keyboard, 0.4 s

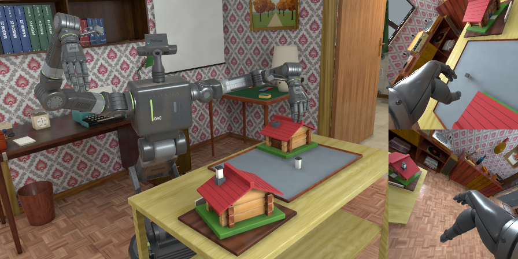R -385 177 1119, 0 100 0, 38 0 -93, 96, tips 15 -12 123, 21 106 124, 4 106 125, -13 107 122, -28 104 102. L 416 437 1426, 1 100 1, -5 -1 100, 35, tips 15 -22 125, 24 -71 125, 7 -72 126, -10 -40 66, -22 -39 60. Base. Camera 1445, -2 31 95, 100 7 0

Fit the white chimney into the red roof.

L> a3 f24 s40 q16 x1
